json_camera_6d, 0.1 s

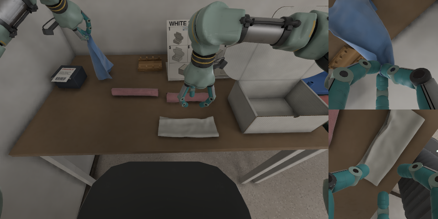R 101 -32 501, 0 64 77, 0 77 -64, 46, tips 0 -31 147, 27 15 146, -27 15 146. L -332 -320 603, 0 5 100, -98 -22 1, 5, tips 0 5 144, 11 -7 147, -11 -8 147. Base. Head 0 50. Camera 534, 0 -64 -77
{"right": {"position": [0.101, -0.032, 0.501], "rotation": [1.000, -0.001, -0.001, 0.000, 0.769, -0.639], "gripper": 0.046, "thumb": [0.000, -0.031, 0.147], "index": [0.027, 0.015, 0.146], "middle": [-0.027, 0.015, 0.146]}, "left": {"position": [-0.332, -0.320, 0.603], "rotation": [-0.217, 0.975, -0.053, -0.976, -0.217, 0.007], "gripper": 0.005, "thumb": [0.000, 0.005, 0.144], "index": [0.011, -0.007, 0.147], "middle": [-0.011, -0.008, 0.147]}, "base": [0.000, 0.000, 0.000], "head": [0.001, 0.873]}

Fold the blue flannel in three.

{"right": {"position": [0.101, -0.032, 0.501], "rotation": [1.000, -0.001, -0.001, 0.000, 0.768, -0.640], "gripper": 0.046, "thumb": [0.000, -0.031, 0.147], "index": [0.027, 0.016, 0.146], "middle": [-0.027, 0.015, 0.146]}, "left": {"position": [-0.332, -0.341, 0.572], "rotation": [-0.248, 0.969, -0.007, -0.969, -0.248, -0.004], "gripper": 0.000, "thumb": [0.000, 0.001, 0.142], "index": [0.010, -0.006, 0.146], "middle": [-0.010, -0.005, 0.147]}, "base": [0.000, 0.000, 0.000], "head": [0.001, 0.873]}
